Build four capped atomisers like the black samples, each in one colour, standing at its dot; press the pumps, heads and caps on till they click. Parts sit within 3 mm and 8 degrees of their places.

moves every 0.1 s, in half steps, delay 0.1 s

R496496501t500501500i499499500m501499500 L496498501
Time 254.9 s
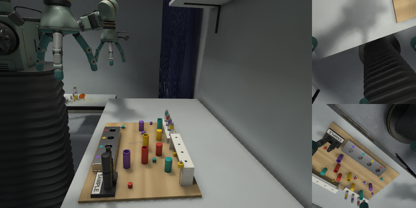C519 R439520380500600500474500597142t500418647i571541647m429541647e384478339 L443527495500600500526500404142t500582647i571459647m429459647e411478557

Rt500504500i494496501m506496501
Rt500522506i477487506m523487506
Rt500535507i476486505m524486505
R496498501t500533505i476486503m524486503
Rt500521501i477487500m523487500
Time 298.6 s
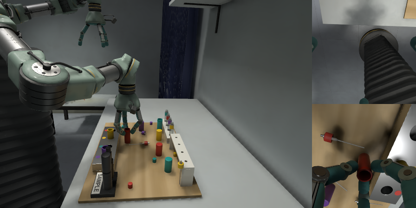C519 R475582416500600500401500515022t500482646i517510647m483510647e436525357 L424508507500600500561500421142t500582647i571459647m429459647e371458552

Rt500501500i499500500m501499500
Rt500505497i492495496m508495496
R497498499t500511494i485491491m515491491
Rt500516491i480488487m521488486
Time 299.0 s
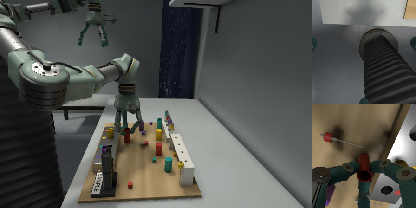C519 R475582416500600500401500515018t500484646i516509646m485509647e436525357 L424508507500600500561500421142t500582647i571459647m429459647e371458552

R496490500t500515492i481489488m520489487
R496476501i482489489m519489488
R484454508
R465432520
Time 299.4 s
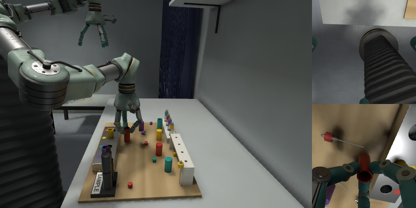C519 R475581416500600500401500515016t500485646i515509646m486508646e436524357 L424508507500600500561500421142t500582647i571459647m429459647e371458552

R438428534e520468503
R415438547e520480512
R412464549
R426490541
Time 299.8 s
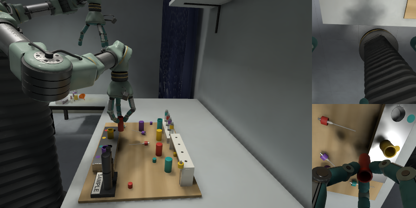C519 R466571421500600500401500515016t500485646i515509646m486508646e439519356 L424508507500600500561500421142t500582647i571459647m429459647e371458552

R451504527
hold
R487502505
R494500500
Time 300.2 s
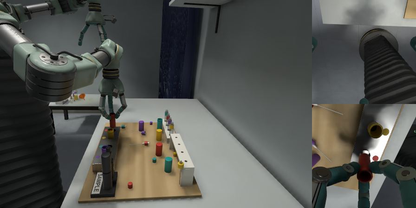C519 R459571426500600500401500515016t500485646i515509646m486508646e440520358 L424508507500600500561500421142t500582647i571459647m429459647e371458552

hold
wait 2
R498498501
R498502501
R498506501
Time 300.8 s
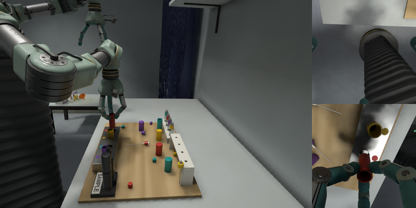C519 R459571426500600500401500515016t500485646i515509646m486508646e440520358 L424508507500600500561500421142t500582647i571459647m429459647e371458552

R498508501501500502500
R498510501
R498510501
R498510501
